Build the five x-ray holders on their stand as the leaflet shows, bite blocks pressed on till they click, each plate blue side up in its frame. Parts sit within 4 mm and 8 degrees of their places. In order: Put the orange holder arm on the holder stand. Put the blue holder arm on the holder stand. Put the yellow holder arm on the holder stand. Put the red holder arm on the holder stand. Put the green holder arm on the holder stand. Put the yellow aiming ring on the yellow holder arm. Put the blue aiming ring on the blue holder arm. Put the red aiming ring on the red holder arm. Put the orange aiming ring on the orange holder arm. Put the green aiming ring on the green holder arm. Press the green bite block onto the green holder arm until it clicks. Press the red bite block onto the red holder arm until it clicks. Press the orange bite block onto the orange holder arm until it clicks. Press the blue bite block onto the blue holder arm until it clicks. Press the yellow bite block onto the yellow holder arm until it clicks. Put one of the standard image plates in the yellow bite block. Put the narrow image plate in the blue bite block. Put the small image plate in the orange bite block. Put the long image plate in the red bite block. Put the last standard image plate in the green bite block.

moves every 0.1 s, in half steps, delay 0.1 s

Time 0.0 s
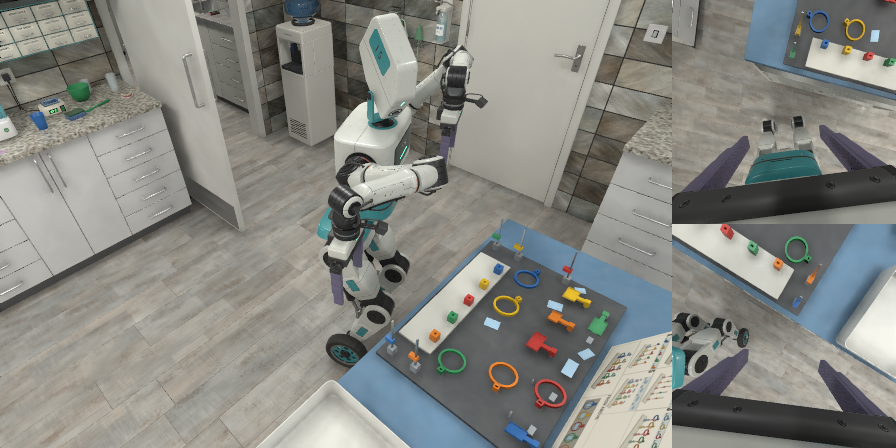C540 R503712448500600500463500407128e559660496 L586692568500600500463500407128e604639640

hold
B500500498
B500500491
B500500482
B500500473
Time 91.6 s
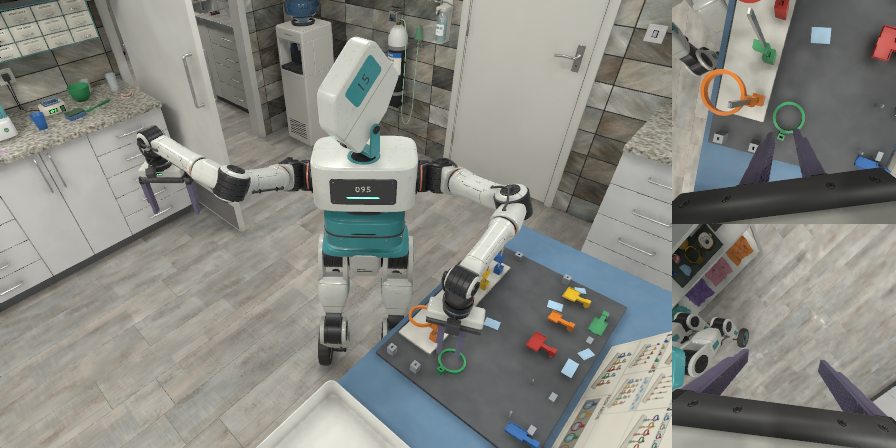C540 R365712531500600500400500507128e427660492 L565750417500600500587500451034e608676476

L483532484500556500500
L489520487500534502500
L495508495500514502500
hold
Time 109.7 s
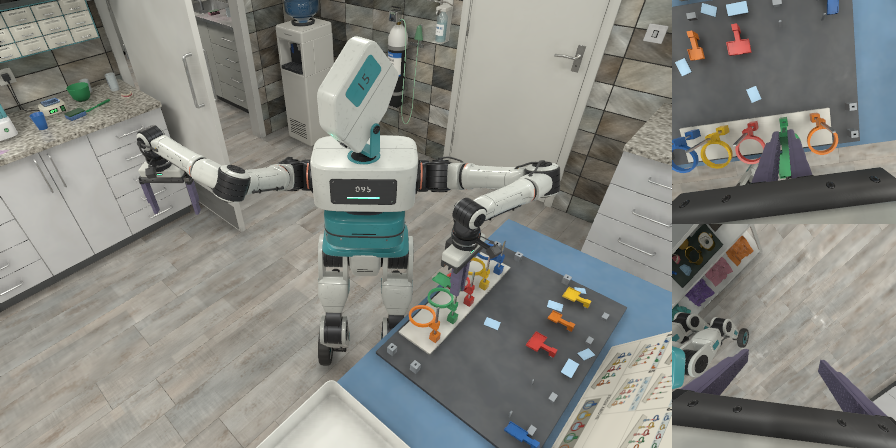C540 R365712531500600500400500507128e427660492 L577730455502600498431500428015e636671500

hold
hold
hold
L500502502502500500520
hold
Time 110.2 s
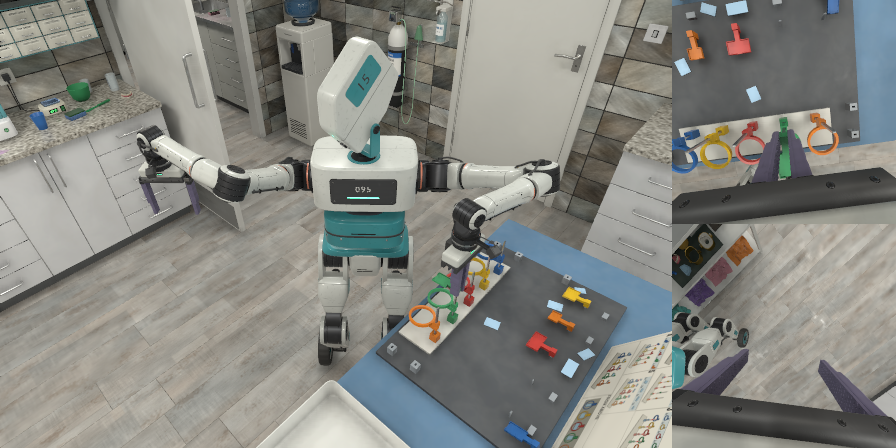C540 R365712531500600500400500507128e427660492 L577730455502600498431500428015e636670501

hold
hold
hold
hold
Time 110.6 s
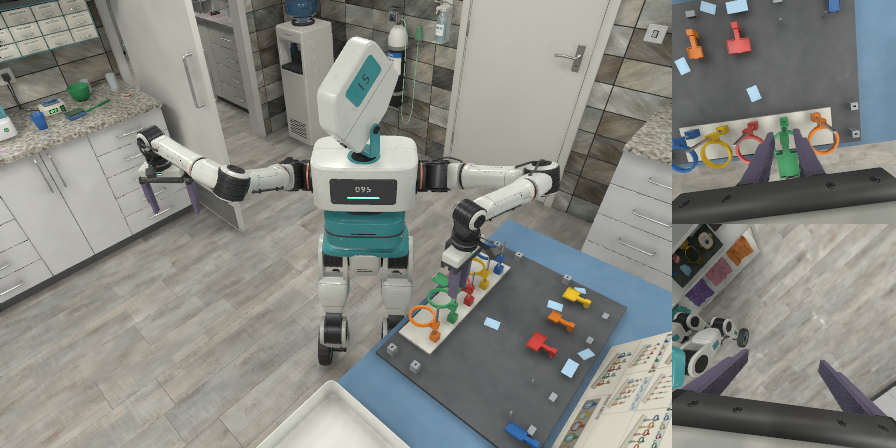C540 R365712531500600500400500507128e427660492 L577731455502600499431500428035e636670501

L500492498
L502478499
L510466494
L524462487
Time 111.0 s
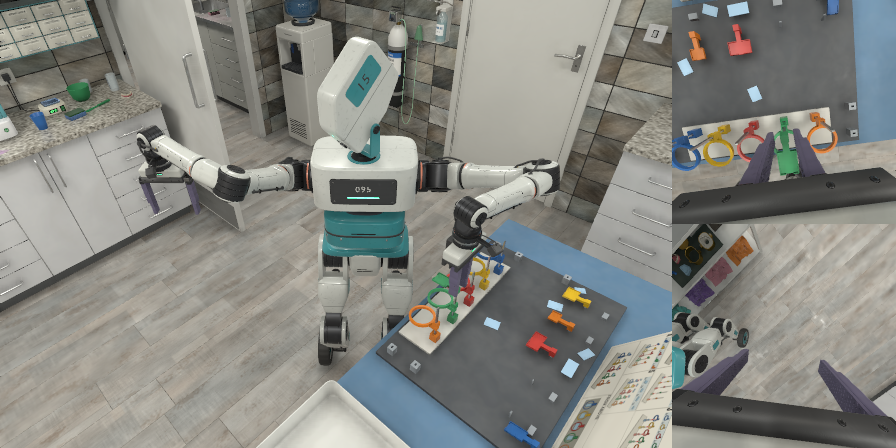C540 R365712531500600500400500507128e427660492 L578726454502600499431500428035e636669501

L546478478
L570504467
L588524458499500498500
L598534452e522524520
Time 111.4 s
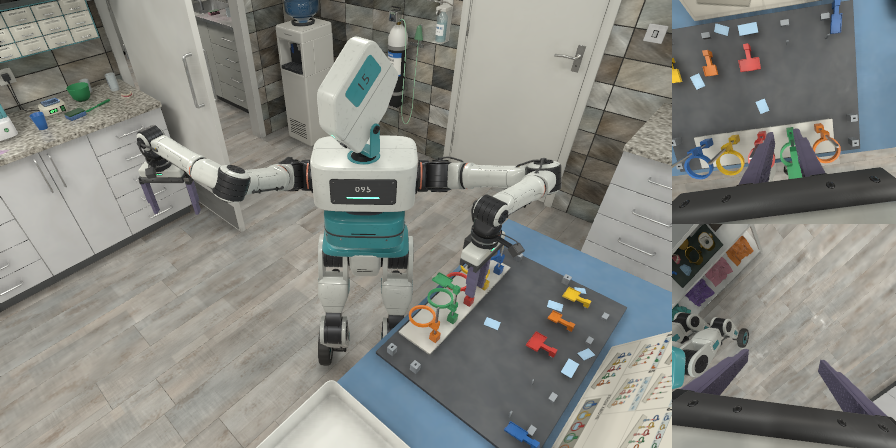C540 R365712531500600500400500507128e427660492 L592726447502600498430500428035e639673504

L602540451e519522517
L605540449499502498500e514522512
L605540449497502497500e509520506
L605538449497500497500
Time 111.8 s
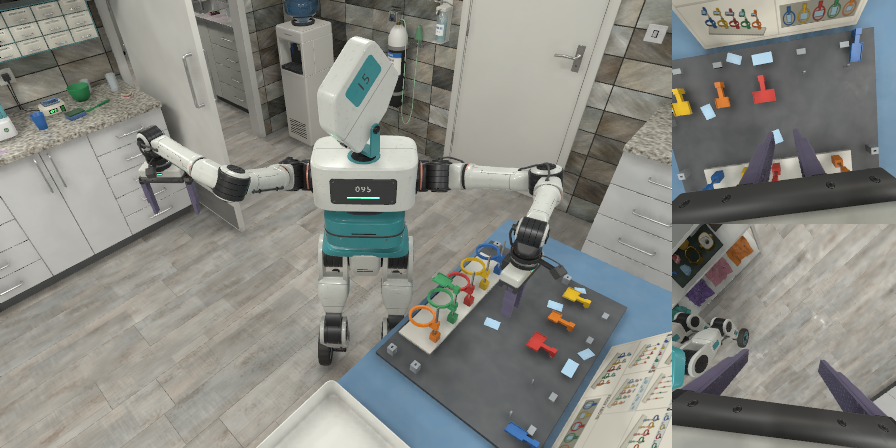C540 R365712531500600500400500507128e427660492 L615734437502600498430500429035e642677507

L602538451
L596542453497500497500
L579550462
L554560472
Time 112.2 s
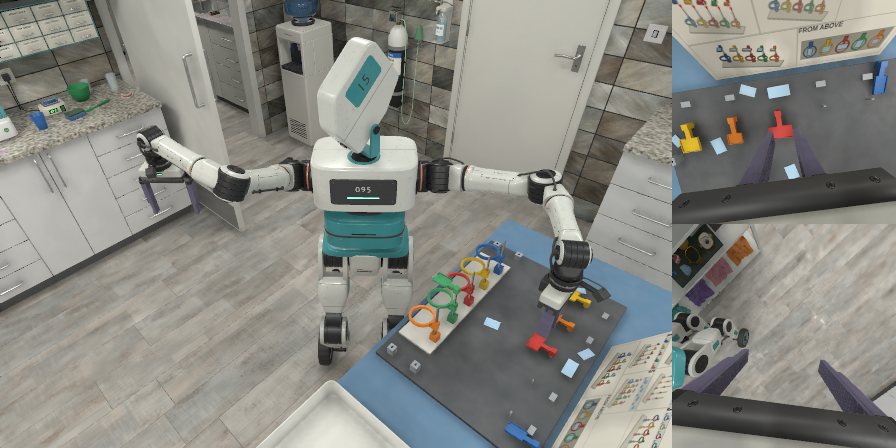C540 R365712531500600500400500507128e427660492 L634742428503600497430500429035e642680505

L529558482
L513544491499500498500
L503524497
hold
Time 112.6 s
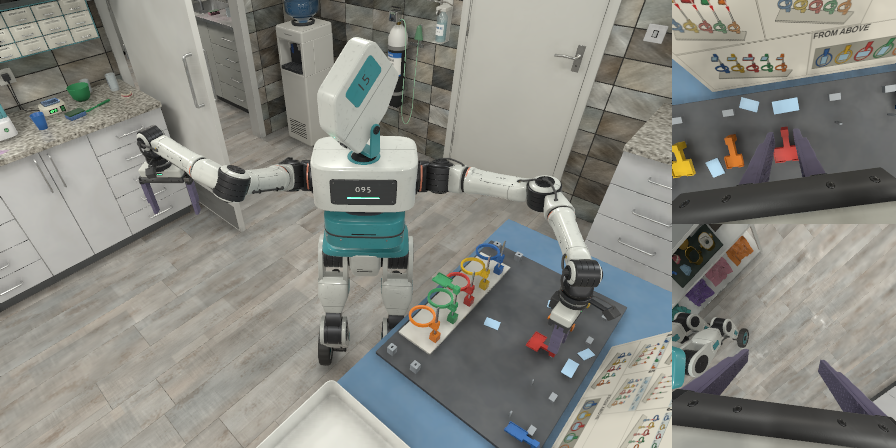C540 R365712531500600500400500507128e427660492 L639753425504600497430500429035e641685502

L500502500
hold
hold
L498510500
L498520500498500500500
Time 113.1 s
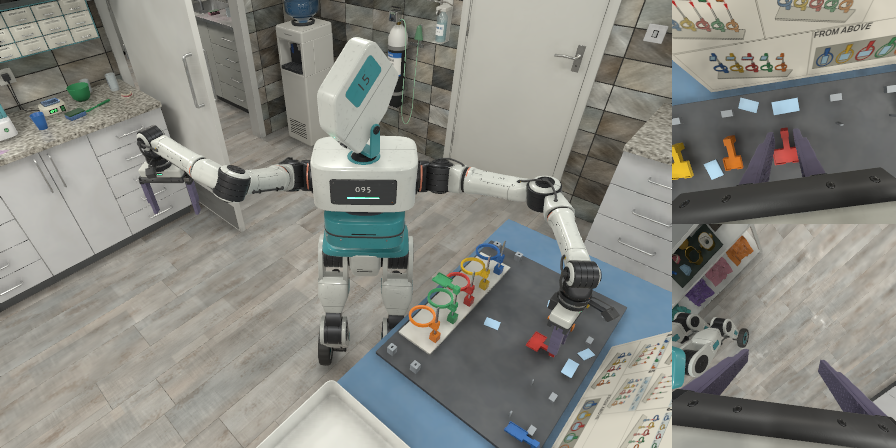C540 R365712531500600500400500507128e427660492 L639754425504600496430500429035e641685502

L500528500
L500532500
L499526498
L500518500
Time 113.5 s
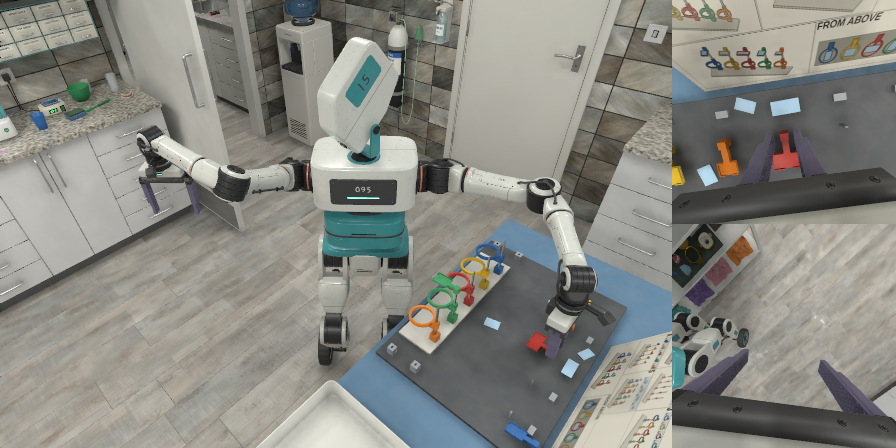C540 R365712531500600500400500507128e427660492 L639760425504600496430500429035e642687502

L500508500
hold
hold
L500500500500500500466
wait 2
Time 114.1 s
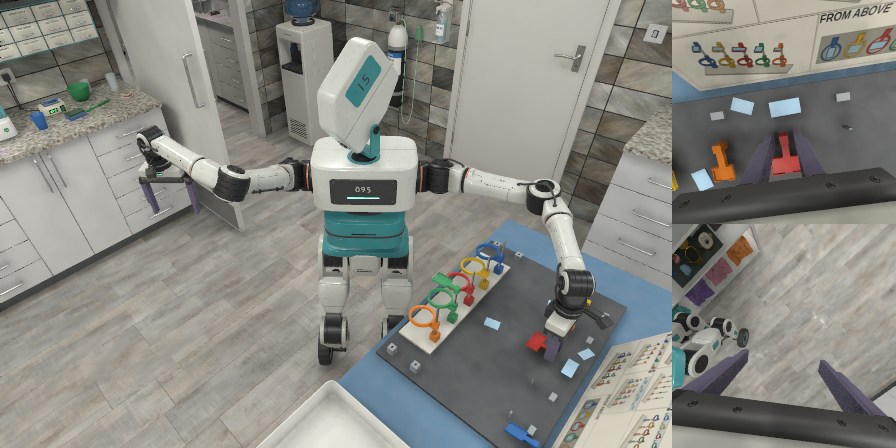C540 R365712531500600500400500507128e427660492 L639762425504600496430500429035e642687502

hold
hold
hold
L500490500e500490502
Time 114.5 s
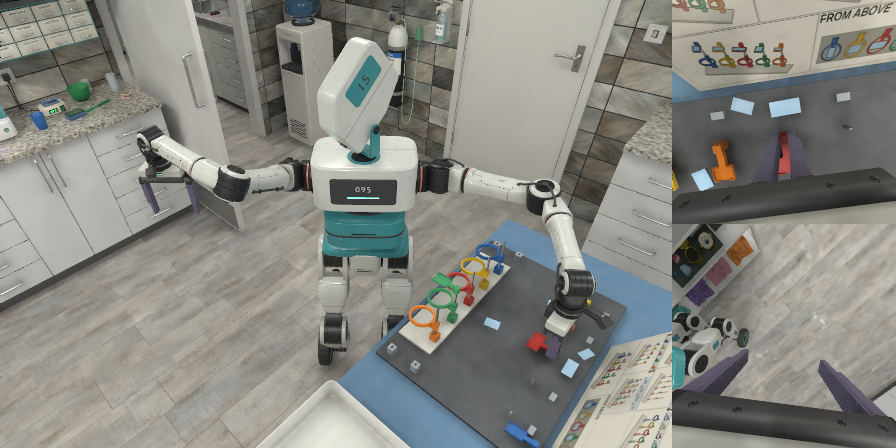C540 R365712531500600500400500507128e427660492 L639762425504600496430500429015e642687502

L500476500
L495452503
L490426508
L479410518
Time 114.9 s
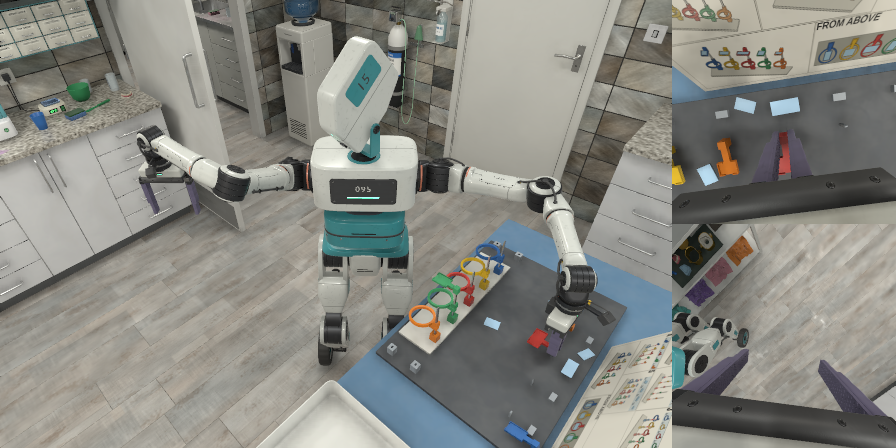C540 R365712531500600500400500507128e427660492 L639754425504600495430499429015e642684504

L467410533
L456422547502500500500
L443436556
L433454564503500503500e512488528
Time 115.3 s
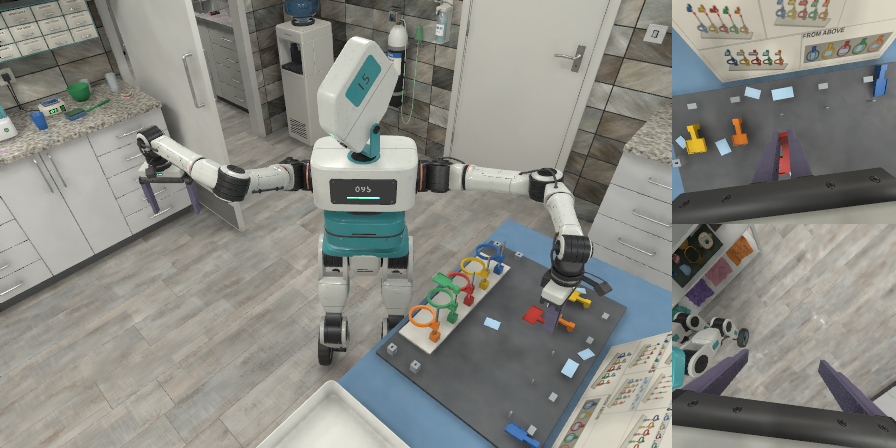C540 R365712531500600500400500507128e427660492 L632737432504600495430499429015e644680508

L427468571
L424478574
L424484574
L424486576503500503500
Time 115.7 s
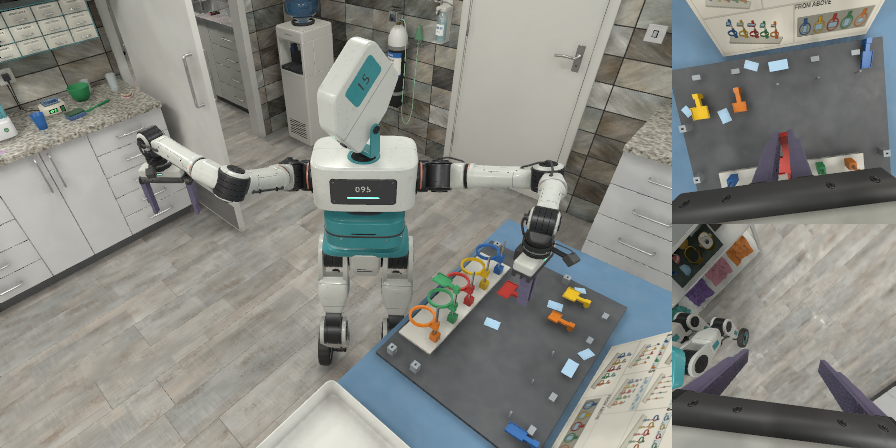C540 R365712531500600500400500507128e427660492 L615729448504600495430499429015e648680516

L422486576
L425486570
L433488566e496484501
L446490553505498503500
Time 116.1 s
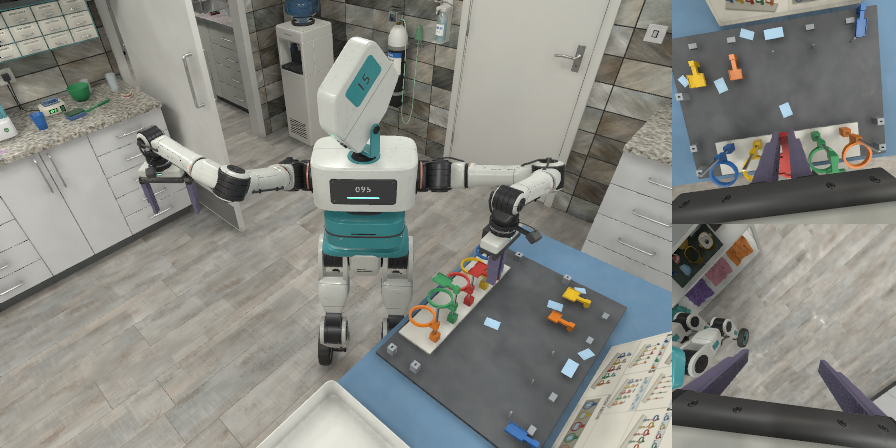C540 R365712531500600500400500507128e427660492 L599725464504600495430499429015e648678518

L462494536
L479498520
hold
L498500501
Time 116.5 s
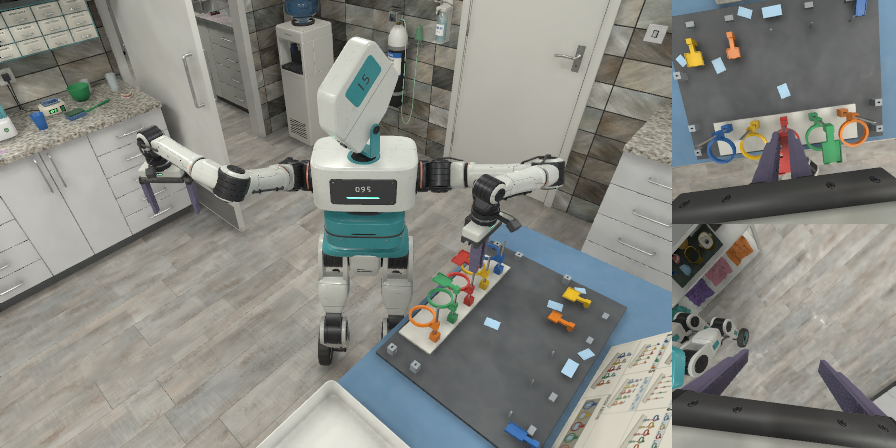C540 R365712531500600500400500507128e427660492 L592724471503600498431500428015e647677517

hold
hold
L500508500500502500500
L502518500501502502500
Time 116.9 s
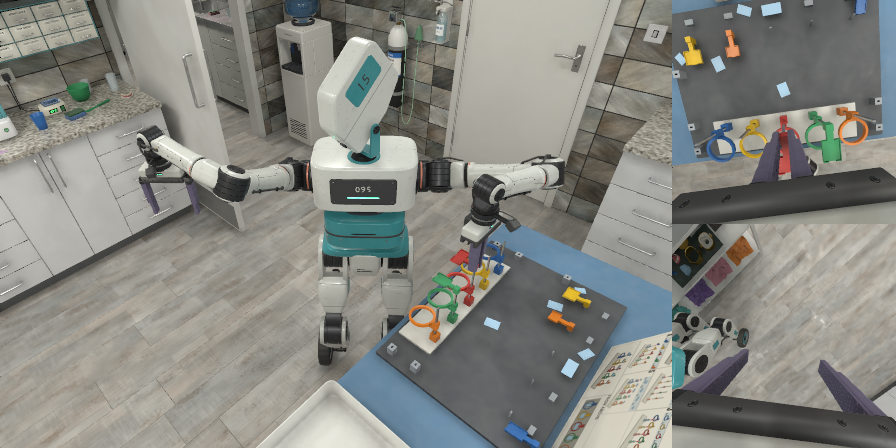C540 R365712531500600500400500507128e427660492 L592725471502600498430500428015e647677517

L502522500
L500522500
L500524500
L500524500
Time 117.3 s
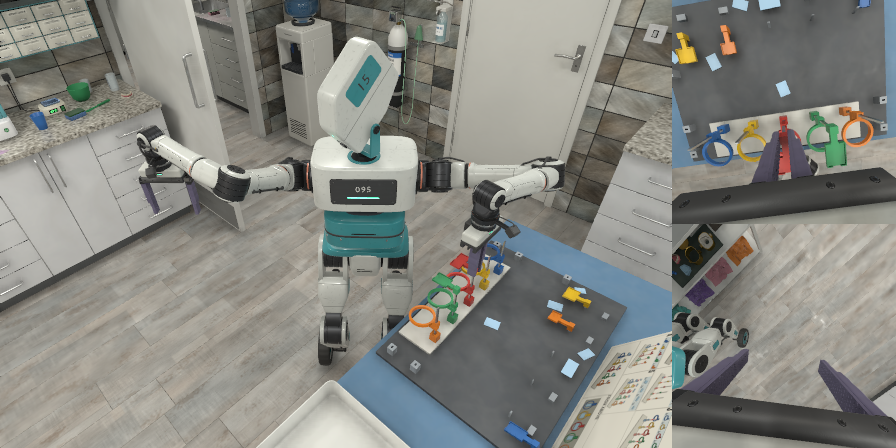C540 R365712531500600500400500507128e427660492 L592730471501600499430500429015e648679518

L500522500
L500524500
L502524500
hold
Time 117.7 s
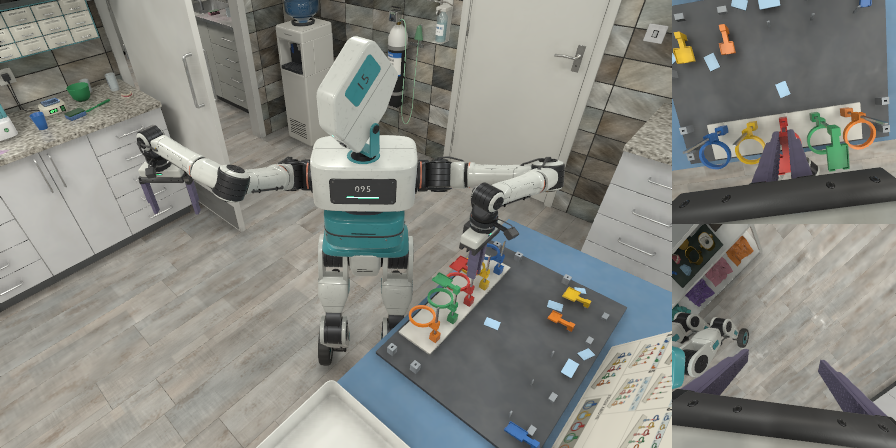C540 R364712531500600500400500507128e427660492 L592731471502600497430499429015e648680518

hold
L500514500
L500504502
L500494502
L500488502
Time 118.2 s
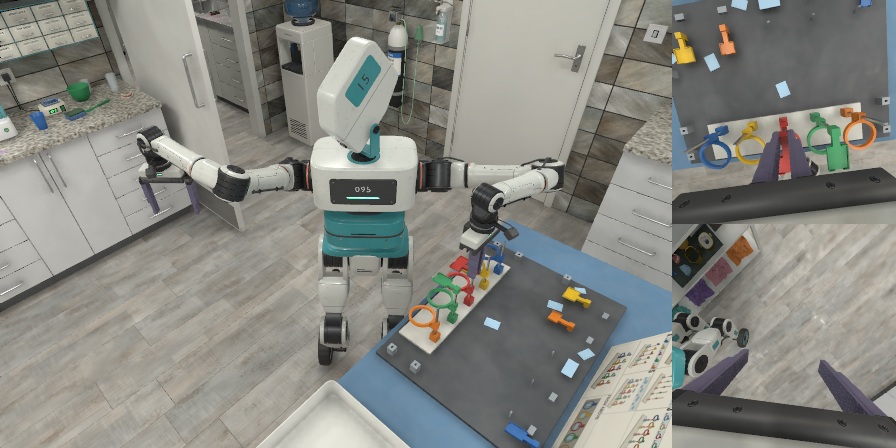C540 R365712531500600500400500507128e427660492 L592731471502600498430500429015e648680518

L500486502
hold
hold
hold
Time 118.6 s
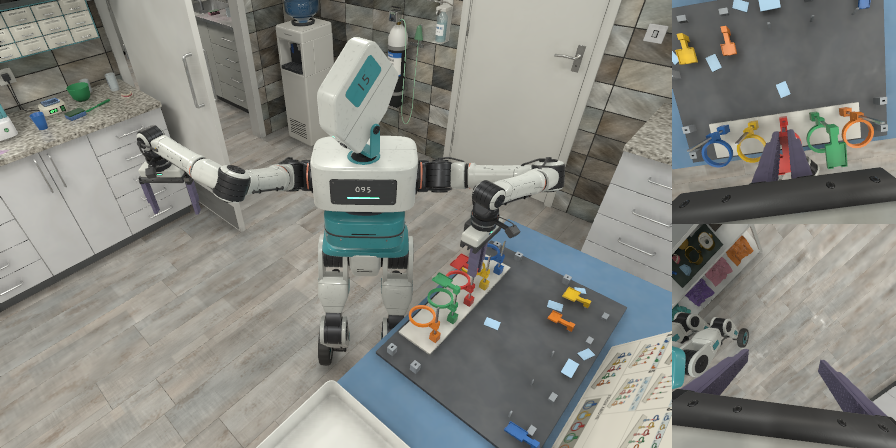C540 R365712531500600500400500507128e427660492 L592729471501600498430499429015e648679518

L500504502
L500508502
L500510500
L500510500
hold
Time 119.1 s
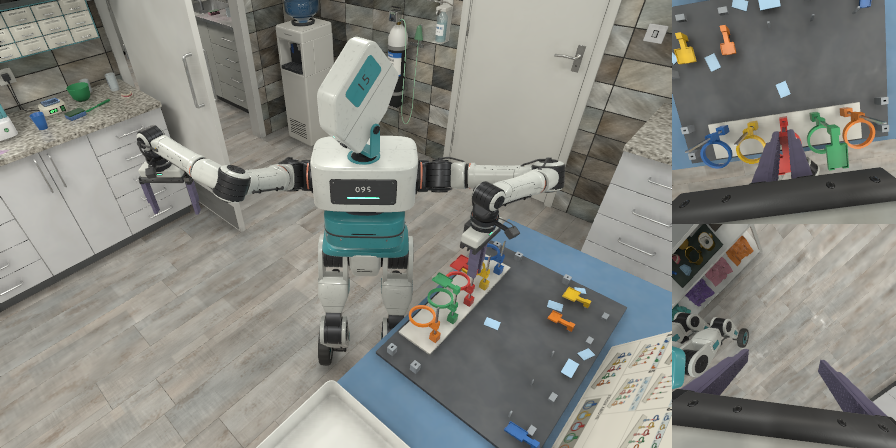C540 R365712531500600500400500507128e427660492 L592730471501600498430499429015e648680518

hold
L498502501502500500520
hold
hold
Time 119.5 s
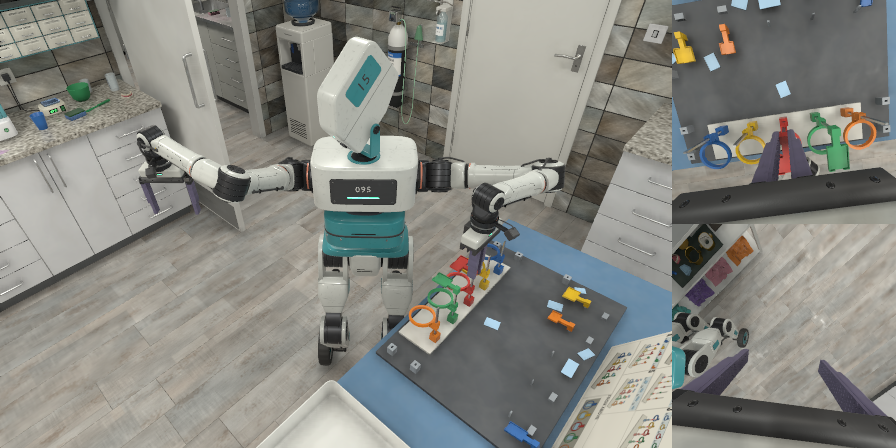C540 R365712531500600500400500507128e427660492 L592731471502600498430500429015e648680518

L500502502
hold
hold
L500496498
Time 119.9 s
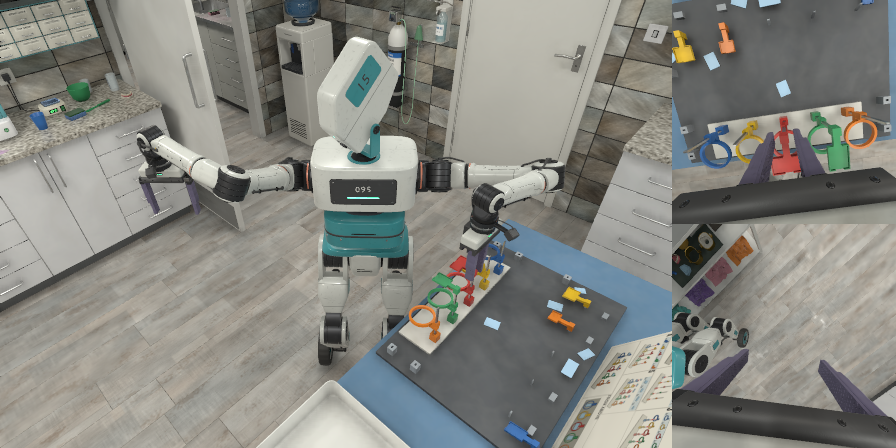C540 R365712531500600500400500507128e427660492 L592731471501600499430500429035e648680518

L500484498
L502468499
L514454495e497482503
L530452489
